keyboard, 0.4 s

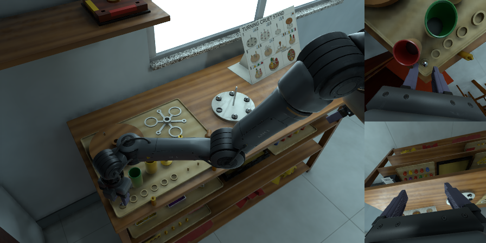R 631 779 767, -23 91 35, -84 0 -54, 94. L -214 863 444, 0 100 0, 93 0 -36, 35. Base. Camera 923, 0 73 68, 100 0 0

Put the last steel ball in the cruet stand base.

L> f7
